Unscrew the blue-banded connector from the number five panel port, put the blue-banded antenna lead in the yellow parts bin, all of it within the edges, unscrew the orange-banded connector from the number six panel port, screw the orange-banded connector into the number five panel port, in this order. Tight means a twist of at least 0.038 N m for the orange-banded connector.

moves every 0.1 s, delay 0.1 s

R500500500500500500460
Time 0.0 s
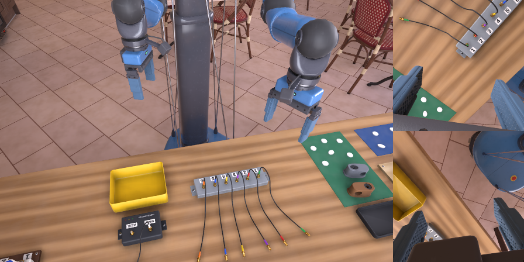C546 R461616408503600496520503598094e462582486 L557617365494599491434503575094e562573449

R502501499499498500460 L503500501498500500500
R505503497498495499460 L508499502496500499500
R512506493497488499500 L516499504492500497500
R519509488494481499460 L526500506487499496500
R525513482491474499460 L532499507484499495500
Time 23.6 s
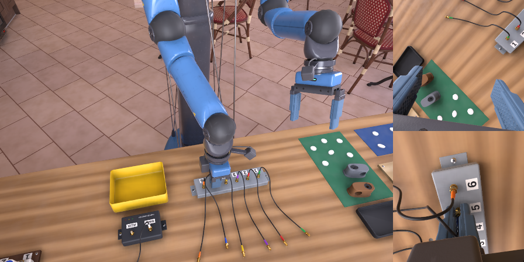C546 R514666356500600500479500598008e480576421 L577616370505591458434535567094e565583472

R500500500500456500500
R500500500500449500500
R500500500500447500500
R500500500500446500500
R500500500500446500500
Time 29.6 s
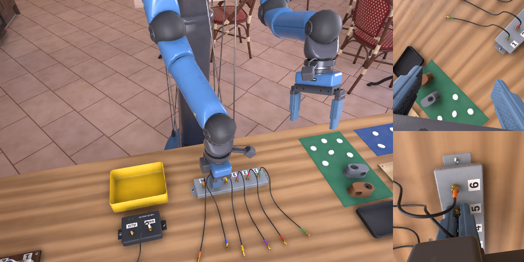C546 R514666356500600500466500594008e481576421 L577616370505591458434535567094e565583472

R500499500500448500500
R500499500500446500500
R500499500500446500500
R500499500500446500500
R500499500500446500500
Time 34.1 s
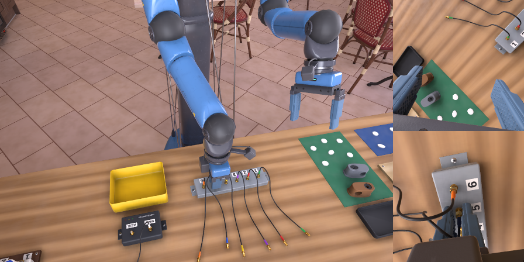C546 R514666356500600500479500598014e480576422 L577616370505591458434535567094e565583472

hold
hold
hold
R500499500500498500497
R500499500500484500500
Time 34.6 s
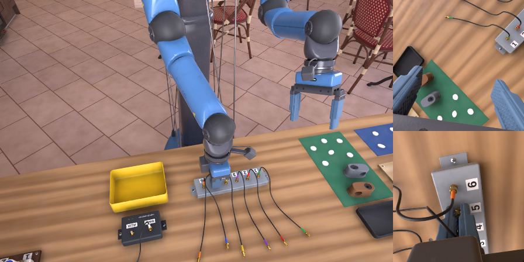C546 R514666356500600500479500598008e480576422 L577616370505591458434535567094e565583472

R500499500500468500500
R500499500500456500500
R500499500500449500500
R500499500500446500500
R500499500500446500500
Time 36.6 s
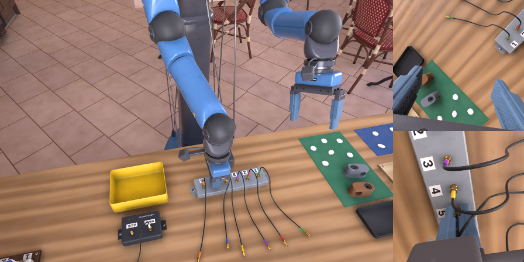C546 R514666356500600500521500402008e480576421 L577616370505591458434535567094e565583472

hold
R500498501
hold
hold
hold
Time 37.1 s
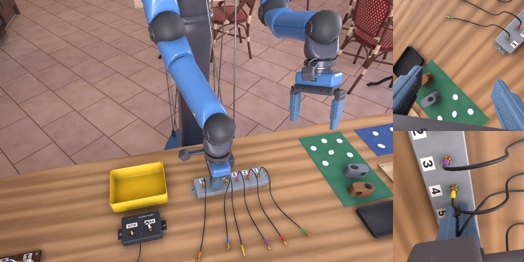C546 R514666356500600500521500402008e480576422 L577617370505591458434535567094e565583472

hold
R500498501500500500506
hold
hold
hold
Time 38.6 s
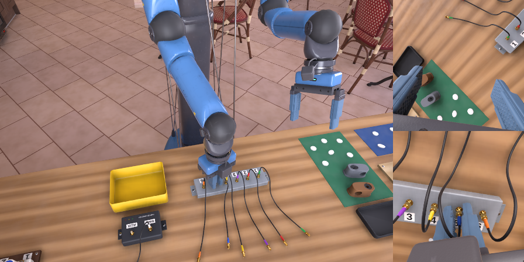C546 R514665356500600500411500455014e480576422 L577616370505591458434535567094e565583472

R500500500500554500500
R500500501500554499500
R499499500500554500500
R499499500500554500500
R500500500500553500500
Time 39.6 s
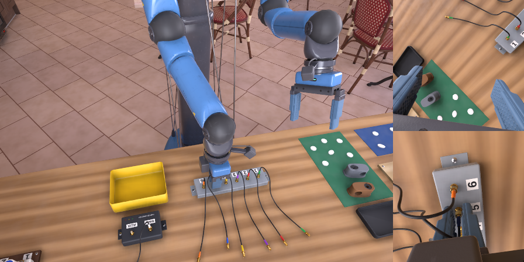C546 R514666356500600500478500598014e480576422 L577616370505591458434535567094e565583472

hold
hold
R500500501500500500493
hold
hold
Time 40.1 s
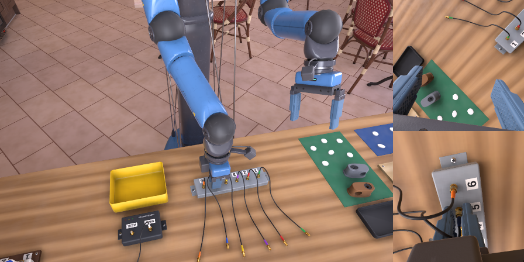C546 R514666356500600500479500598014e480576421 L577616370505591458434535567094e565583472

hold
hold
hold
R500499501500493500497
R500499501500477500500
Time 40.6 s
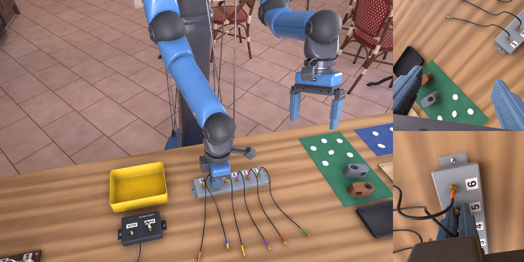C546 R514666356500600500479500598008e480576422 L577616370505591458434535567094e565583472

R500499501500462500500
R500499501500452500500
R500500501500448500500
R500500500500446500500
R500500500500446500500
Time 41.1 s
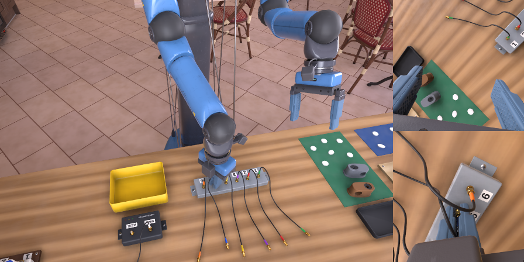C546 R514666356500600500419500559008e480576422 L577616370505591458435535567094e565583472

R500499501500446500500
R500499501500445500500
R500500501500446500500
R500500501500446500500
R500500501500445500500
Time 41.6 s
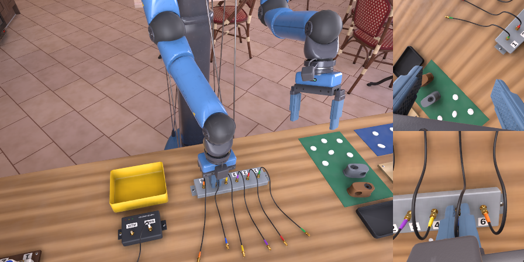C546 R514666356500600500413500450008e480576422 L577616370505591458435535567094e565583472

R500500500500446500500
R500500500500446500500
R500500500500448500500
R500500501500453500500
R500500501500464500500
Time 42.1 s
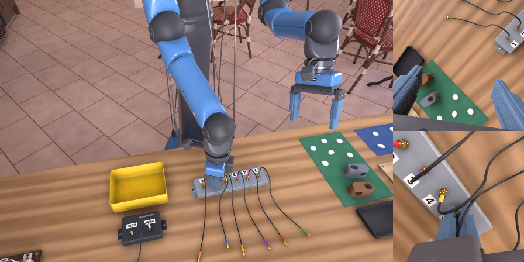C546 R514665356500600500488500401008e480576421 L577616370505591458434535567094e565583472

R500500501500482500500
hold
hold
hold
R500500501500500500506
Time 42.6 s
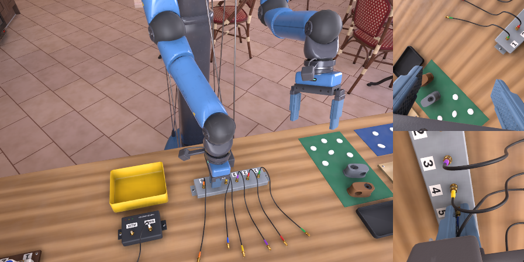C546 R514665356500600500521500402008e480576422 L577616370505591458435535567094e565583472

hold
hold
hold
hold
hold
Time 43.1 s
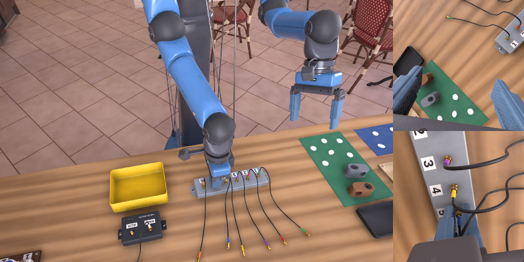C546 R514666356500600500521500402014e480576422 L577616370505591458434535567094e565583472

R500499499500501500500
R500499499500514500500
R500499500500531500500
R500500500500544500500
R500500500500551500500
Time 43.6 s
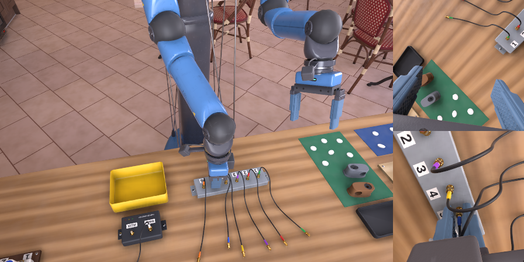C546 R514665356500600500498500400014e480576422 L577616370505591458434535567094e565583472

R500499500500553500500
R500499500500554500500
R500500500500554500500
R500500500500554500500
R500500500500554500500
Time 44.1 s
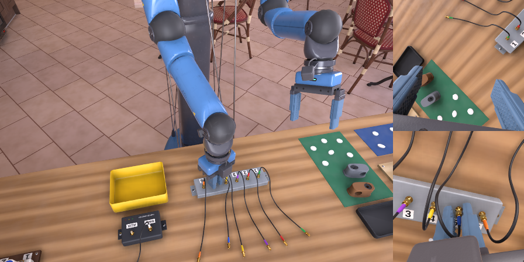C546 R514665356500600500414500449014e480576422 L577616370505591458434535567094e565583472

R500500500500554500500
R500499500500555500500
R500499500500555500500
R500500501500554500500
R500500501500553500500
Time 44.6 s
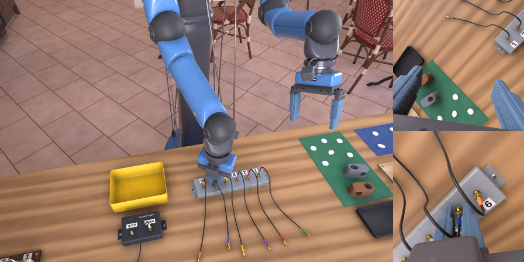C546 R514665356500600500413500550014e480576421 L577616370505591458434535567094e565583472

R500500500500549500500
R500500500500543499500
R500499500500528499500
hold
hold
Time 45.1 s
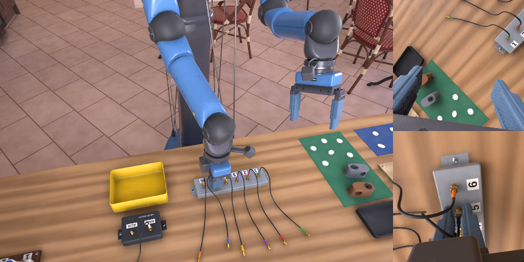C546 R514665356501600500478500597014e480576422 L577616370505591458434535567094e565583472

hold
R500500500500500501493
hold
hold
hold
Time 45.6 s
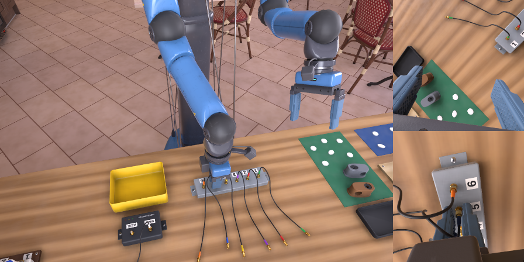C546 R514665356500600500479500598014e481576421 L577616370505591458434535567094e565583472

hold
hold
R500500501500497499497
R500500501500483499500
R500500501500467500500
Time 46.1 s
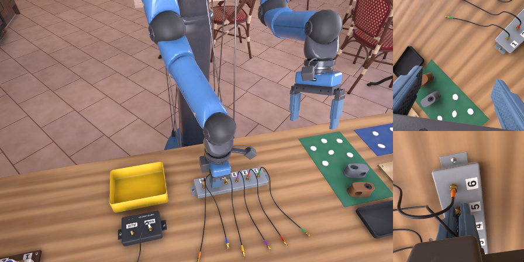C546 R514665356500600500477500597008e480576421 L577616370505591458434535567094e565583472

R500500501500455500500
R500500500500449500500
R500500500500447500500
R500500500500446500500
R500500500500446500500
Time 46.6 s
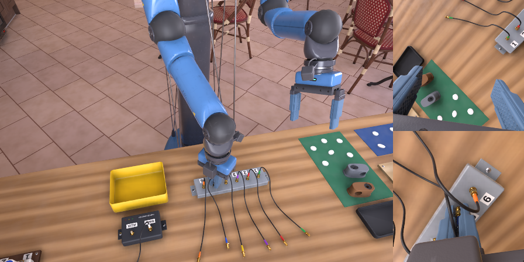C546 R514665356500600500412500548008e480576421 L577616370505591458435535567094e565583472

R500500500500446500500
R500500500499446500500
R500500500499446500500
R500499500500446500500
R500499500500447500500
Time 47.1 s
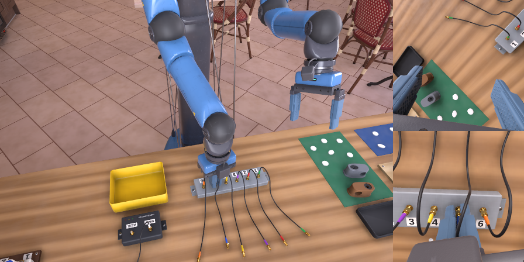C546 R514665356500600500415500448008e480576422 L577616370505591458435535567094e565583472

R500498500500447500500
R500498500500446500500
R500497500500446500500
R500497500500448500500
R500497500500453500500
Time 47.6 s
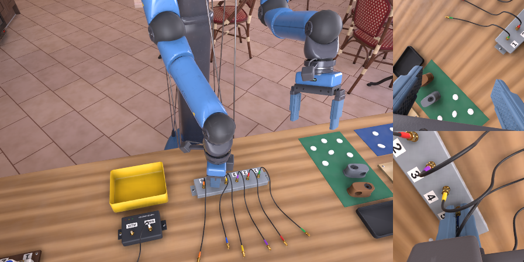C546 R514665356500600500501500400008e480576422 L577617370505591458434535567094e565583472

R500497501499460500500
R500498501499476500500
hold
hold
hold
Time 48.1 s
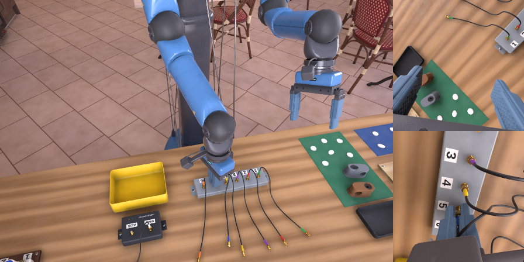C546 R514664356500600500556500417008e480576422 L577616370505590458435535567094e565583472

hold
hold
hold
hold
hold
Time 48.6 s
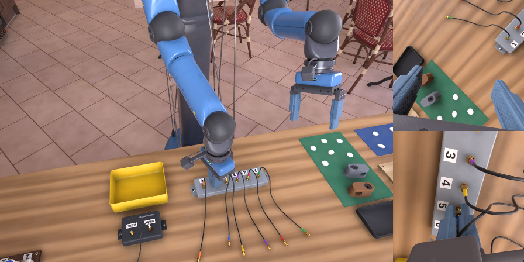C546 R514665356500600500556500417008e480576422 L577616370505591458434535567094e565583472

R500496500500501500500
R500492500500503500500
R500486500500506500500
R500481500500508500500
R500479500499507499500
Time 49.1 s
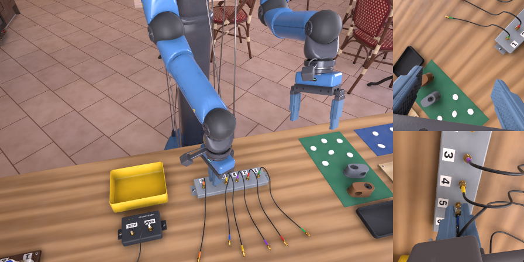C546 R514661356500600500552500414008e479577424 L577616370505591458434535567094e565583472

R500478500497506498500
R500475499495505498500
R500470498494504497500
R500461498492504495500
R500453497489504494500
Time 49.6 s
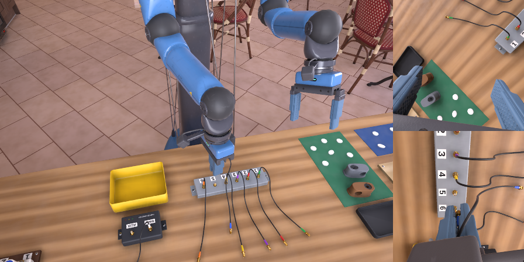C546 R514647355504600492542491409008e476580431 L577616370505591458434535567094e565583472

R501447496488505493500
R501445496488505492500
R499445496488505492500
R497446496487505493500
R487450496487504494500
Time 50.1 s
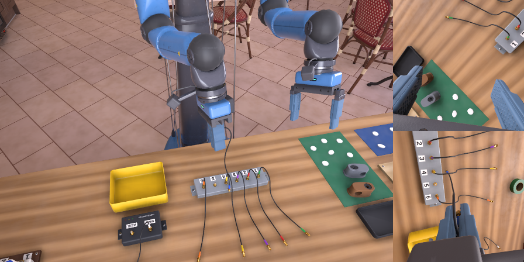C546 R514618353516594470530466411008e470584440 L577616370505591458434535567094e565583472

R475457496487504495500
R463473497489505499500
R455488498492505502500
R452500499493504504500
R451506499494503506500
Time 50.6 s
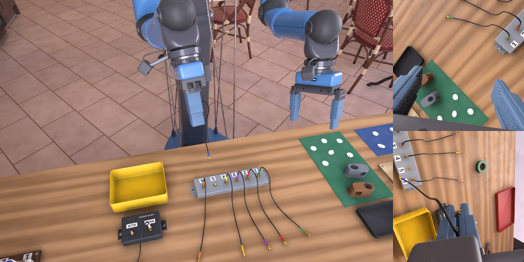C546 R498599352517584449521446418008e465585449 L577616370505591458434535567094e565583472

R451509499495503506500
R452509500496503506500
R452509500496504506500
R453509500495504506500
R458508500496503505500
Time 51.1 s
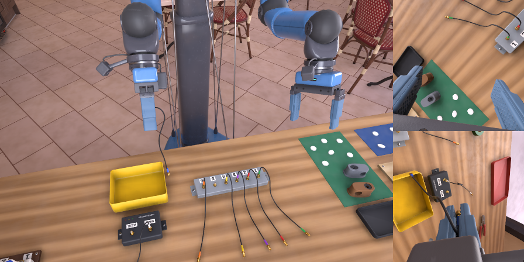C546 R472603351505580440522441422008e461586460 L577616370505591458434535567094e565583472

R466506500497502504500
R477504500497502503500
R487503500498501502500
R494501500
R498500500500500501500
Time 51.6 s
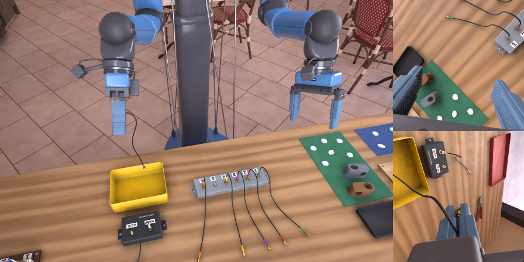C546 R455607351498577436523438425008e462586465 L577616370505591458435535567094e565583472

hold
hold
hold
hold
hold
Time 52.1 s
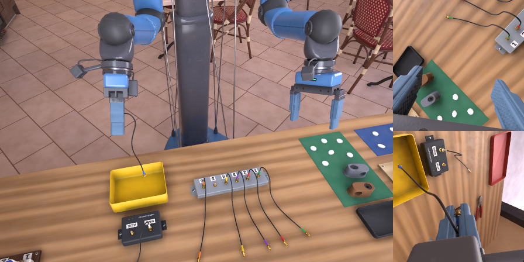C546 R455607351498577436523438425008e462586465 L577616370505591458435535567094e565583472

hold
R500503501
R500508501501500499500
R500517501501500498500
R500524502501500498500
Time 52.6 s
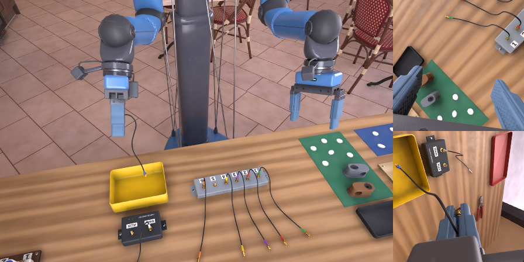C546 R455608351498577436523438425008e462586465 L577616370505591458434535567094e565583472

R499528502502499498500
R499530501503499498500
R498531500504500498500
R498532499504499498500
R498531498505499498500
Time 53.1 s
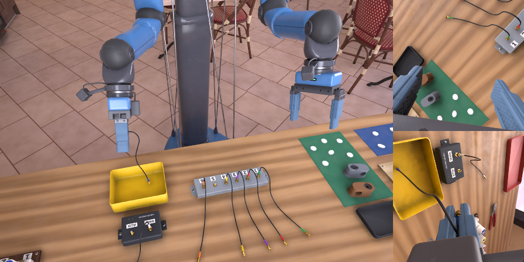C546 R454624352502580440521441422008e462586466 L577616370505591458434535567094e565583472

R497531497505500498500
R496531496505500499500
R496531497506499499500
R495530497507499499500
R494530497506500499500
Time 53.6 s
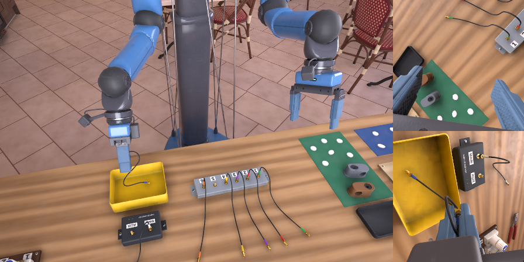C546 R453642350505585448521448417008e461586459 L577616370505591458434535567094e565583472

R494530498506500499500
R494530498507500499500
R494529498507500500500
R494527498506500500500
R495522499505500500500
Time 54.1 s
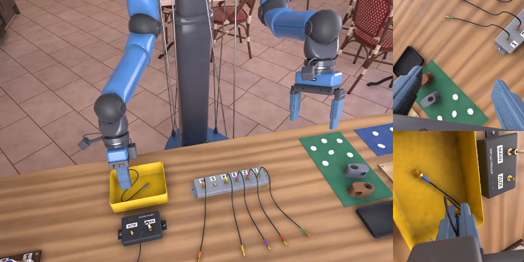C546 R449659348507591460520459411008e459585448 L577616370505591458435535567094e565583472

R496517500504499500500
R497512499503499500500
R498507499502500500500
R499504500
hold
